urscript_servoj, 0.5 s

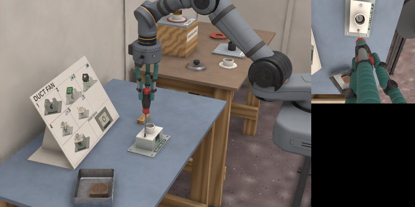R joints -26 35 42 79 -19 69 13, 634 0 1055, 0 -1 -100, -65 -76 0, 31. Torso joints 874. Base. Camera 2 1384 1792, 35 -82 -45, -91 -40 2
servoj([-0.4547, 0.6084, 0.7400, 1.3718, -0.3365, 1.2044, 0.2196])
rq_move(193)
set_torso([0.874])
set_base([0.000, 0.000, 0.0000])

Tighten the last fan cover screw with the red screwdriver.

servoj([-0.6152, 0.7977, 0.8110, 1.2432, -0.3615, 1.2710, 1.3256])
rq_move(255)
set_base([0.000, 0.000, -0.0001])
